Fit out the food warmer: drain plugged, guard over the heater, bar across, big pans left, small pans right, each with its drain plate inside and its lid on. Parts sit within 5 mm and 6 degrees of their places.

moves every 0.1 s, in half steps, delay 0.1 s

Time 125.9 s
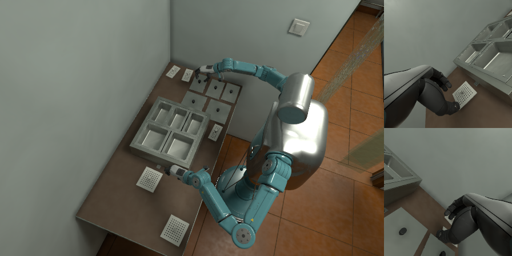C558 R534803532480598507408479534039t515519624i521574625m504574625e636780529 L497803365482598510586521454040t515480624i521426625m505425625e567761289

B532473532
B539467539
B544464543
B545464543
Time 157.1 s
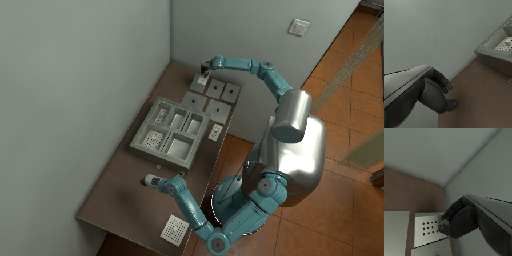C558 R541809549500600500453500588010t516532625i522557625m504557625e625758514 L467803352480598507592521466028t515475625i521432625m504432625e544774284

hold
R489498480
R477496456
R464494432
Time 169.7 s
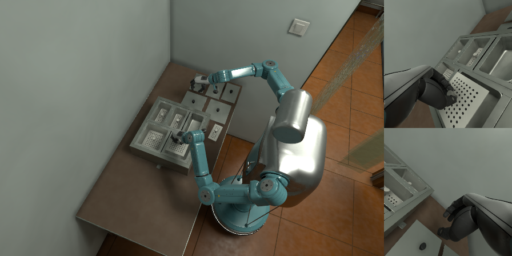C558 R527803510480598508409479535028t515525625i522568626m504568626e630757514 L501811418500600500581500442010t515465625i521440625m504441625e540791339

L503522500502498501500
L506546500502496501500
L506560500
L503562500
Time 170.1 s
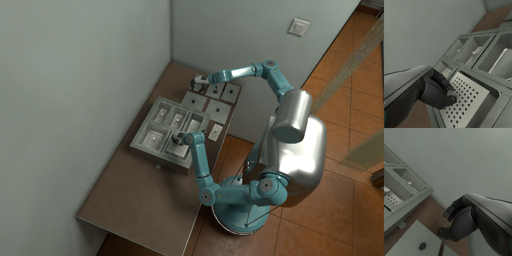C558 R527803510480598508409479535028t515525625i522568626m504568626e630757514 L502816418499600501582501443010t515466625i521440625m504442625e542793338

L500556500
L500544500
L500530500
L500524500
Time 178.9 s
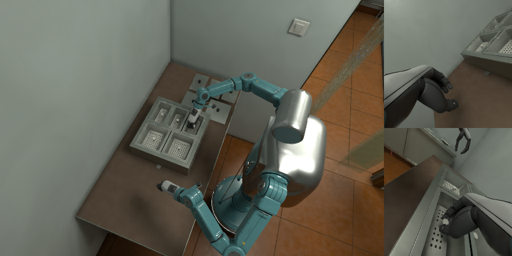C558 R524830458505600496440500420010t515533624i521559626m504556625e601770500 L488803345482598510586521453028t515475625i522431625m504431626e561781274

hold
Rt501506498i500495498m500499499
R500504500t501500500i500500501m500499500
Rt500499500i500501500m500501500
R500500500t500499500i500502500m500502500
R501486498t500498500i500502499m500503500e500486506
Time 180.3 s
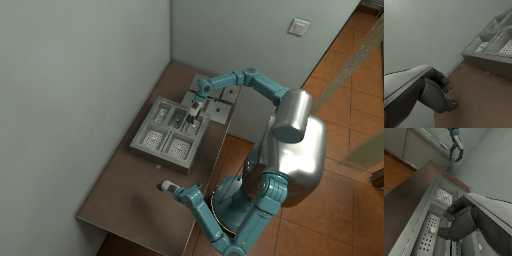C558 R524811458505600496440500420029t515525625i521569626m504568625e601762503 L488803345482598510586521453028t515475625i522431625m504431626e561781274

hold
hold
hold
hold
R498500499e501524493
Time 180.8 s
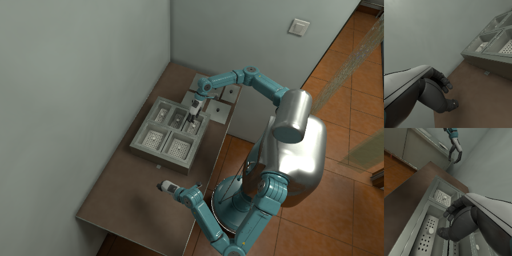C558 R524809458505600496440500420029t515525625i521569626m504569626e601760503 L488803345482598510586521453028t515475625i522431625m504431626e561781274

Re502544486
Re502550483
Re501548480
Re500550476
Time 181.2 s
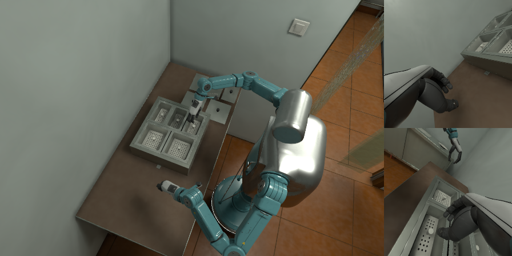C558 R524809457505600496440500420029t515525625i521569626m504569626e601767501 L488803345482598510586521453028t515475625i522431625m504431626e561781274

Re498548472
Re495548469
Re493546465
Re493544462
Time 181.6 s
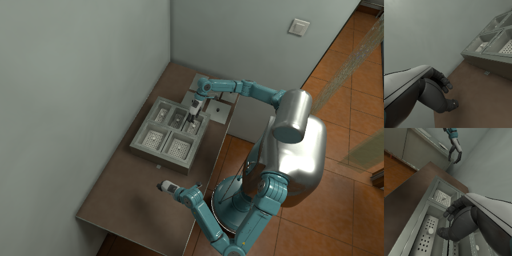C558 R524809458505600496440500420029t515525625i521569626m504569626e601778495 L488803345482598510586521453028t515475625i522431625m504431626e561781274

R500500500
hold
hold
R508486507500504500500t500498500i500502500m500502500
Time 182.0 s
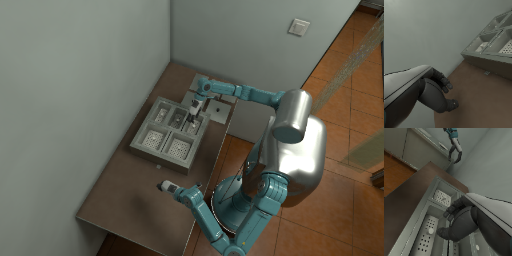C558 R524809458505600496440500420029t515525625i521569626m504569626e600783490 L488803345482598510586521453028t515475625i522431625m504431626e561781274

R518474516500510500500
R533488532503520500500e540508521
R544510547503530500500
R553524554502536501500
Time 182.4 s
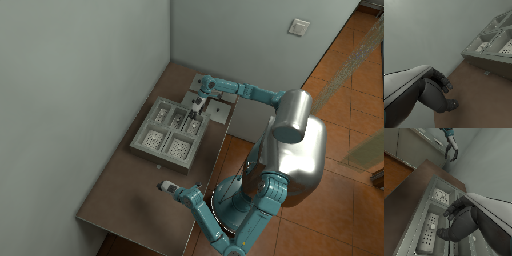C558 R529807462505600497432501427032t515523625i521570626m504570626e604783493 L488803345482598510586521453028t515475625i522431625m504431626e561781274

R556526557502536501500
R558528558502536501500
R557528560502538501500
R556528557502538501500
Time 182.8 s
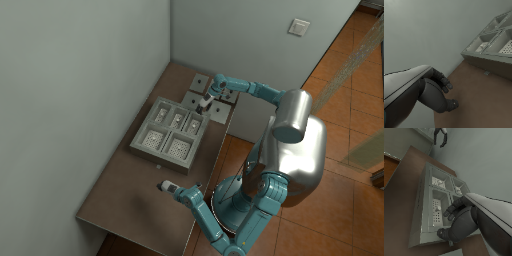C558 R540812475502600497414500448032t515523625i521571626m504570626e623787500 L488803345482598510586521453028t515475625i522431625m504431626e561781274

R556528557503536500500
R556530557503536500500
R556528557503538500500
R558528558503538500500
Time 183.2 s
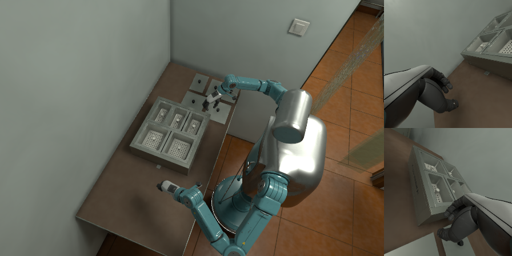C558 R552818487501600498404500474032t515523625i521571626m504570626e642785503 L488803345482598510586521453028t515475625i522431625m504431626e561781274

R556530557503536500500e575482499
R550534552503536500500
R544540547503536500500
R537552537503526500500
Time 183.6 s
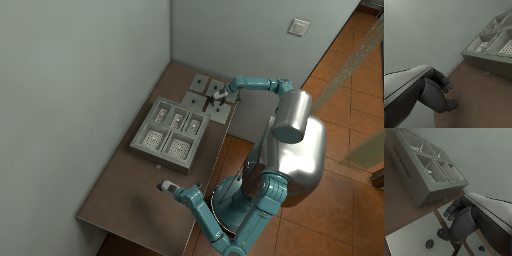C558 R564825499500600499400500501032t515523625i521571626m504570626e658781503 L488803345482598510586521453028t515475625i522431625m504431626e561781274

R527562526503514500500
R515558516501506498500
R508546507
R502526501
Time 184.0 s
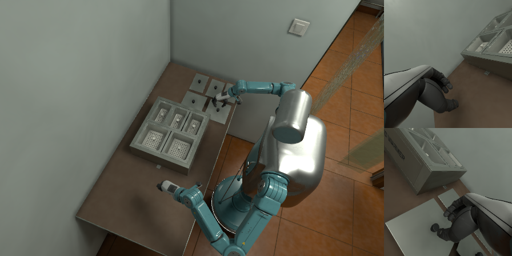C558 R569837504500600500401500510032t515523625i521571626m504570626e664783500 L488803345482598510586521453028t515475625i522431625m504431626e561781274

hold
hold
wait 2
R500520500499500502500
R498540499
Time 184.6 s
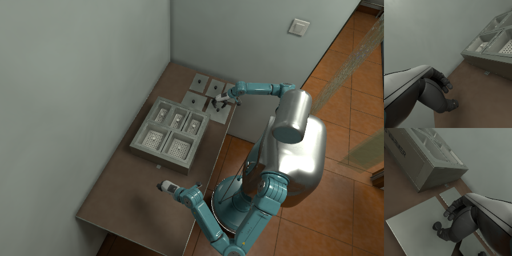C558 R569839504501600500401501510032t515523625i521571626m504570626e664785499 L488803345482598510586521453028t515475625i522431625m504431626e561781274

R500542497
R498532499
R500518500502500501500
hold
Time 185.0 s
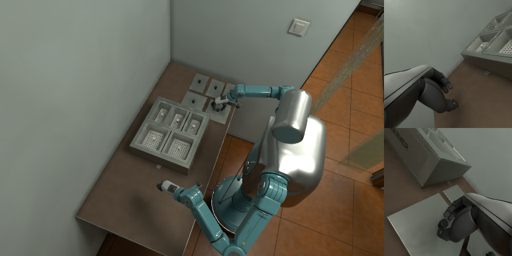C558 R568847503500600500401500510032t515523625i521571626m504570626e664788497 L488803345482598510586521453028t515475625i522431625m504431626e561781274

hold
hold
Rt500504500i500495500m500497500
Rt500506500i500493500m500494500
Rt500506500i500493500
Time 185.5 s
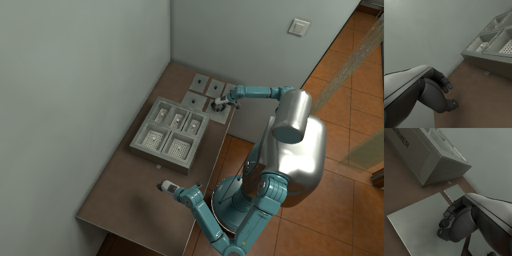C558 R568847503499600500401499510031t515524625i521570626m504570626e664788496 L488803345482598510586521453028t515475625i522431625m504431626e561781274

Rt500505500i500493500m500494500
Rt500505500i500493500m500494500
Rt500499500i500493500m500494500
Rt500499500i500498499m500494500
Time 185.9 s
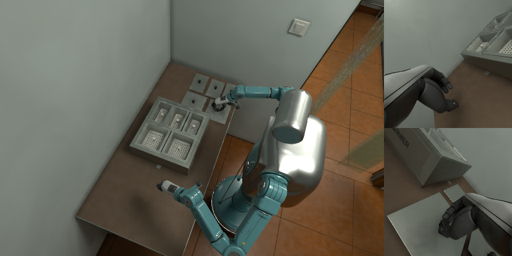C558 R568847503500600500401499510017t515529625i521562626m504562626e664788496 L488803345482598510586521453028t515475625i522431625m504431626e561781274

Rt500503499i499495498m500499499
Rt501511498i499493498m500499499
Rt502517496i499490497m500498498
R500496500t502515496
R499472502
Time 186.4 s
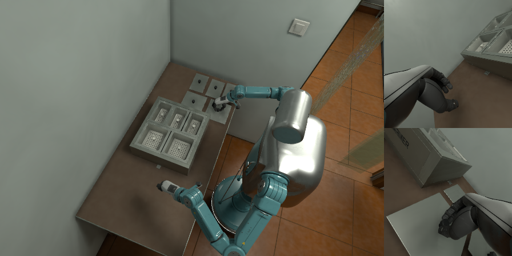C558 R569847503500600500401500510015t515529625i521559626m504559625e664788496 L488803345482598510586521453028t515475625i522431625m504431626e561781274

R499440502t501514496i499489497m500497499
R500412500t501515495i499488496m500496498
R500398500t502516495i499487495
R500392500t502517495i499486495m500495498
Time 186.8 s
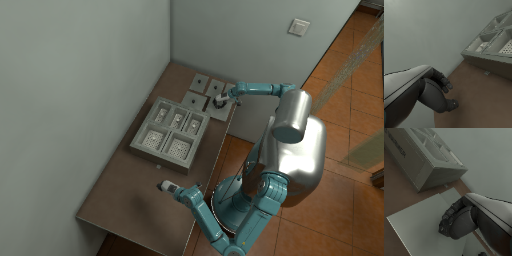C558 R568836504499600500401499510014t514530625i521560627m504559625e665783499 L488803345482598510586521453028t515475625i522431625m504431626e561781274

R500396500
R500414500
R500434500
R500462500
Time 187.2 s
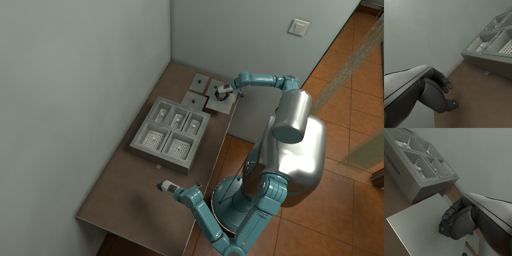C558 R569816504499600500401499510014t514530624i521559626m504559625e665773505 L488803345482598510586521453028t515475625i522431625m504431626e561781274

hold
hold
hold
B505500500
